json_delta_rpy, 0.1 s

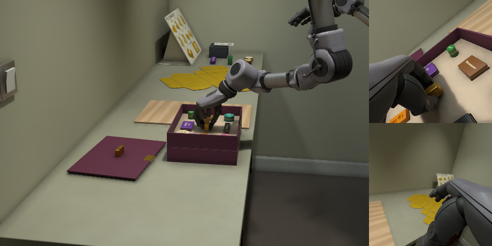R 431 -226 332, 38 42 -82, 92 -14 36, 96, tips 15 -12 123, 26 105 124, 5 106 125, -16 106 122, -40 102 103. L 325 327 78, 6 2 -100, -74 -67 -6, 8, tips 15 -35 123, 22 -59 125, 5 -58 124, -12 -43 56, -28 -40 50. Base. Camera -983 1381 676, 76 -56 -33, -59 -81 0

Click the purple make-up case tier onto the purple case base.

{"left": {"position": {"x": 0.1, "y": 0.3, "z": 3.6}, "grip": 0.00}}
